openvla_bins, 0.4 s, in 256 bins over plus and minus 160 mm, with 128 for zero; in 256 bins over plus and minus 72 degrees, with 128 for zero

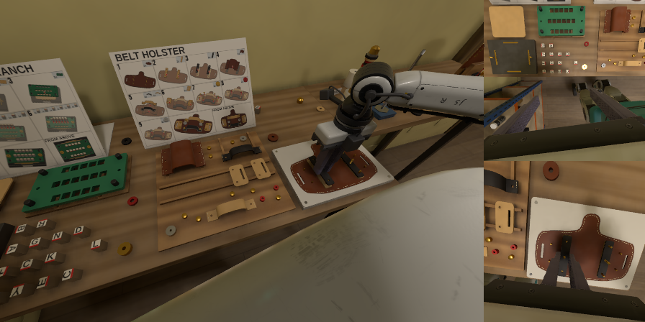R 238 20 531, 0 62 78, 95 -24 18, 21. L -378 98 125, 0 62 79, 90 -34 27, 128. Base. Head -25 52. Camera 474, 0 -62 -79

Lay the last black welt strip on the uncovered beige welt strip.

128 134 136 128 128 128 0 128 128 128 128 128 128 255 128 128 128 128 128
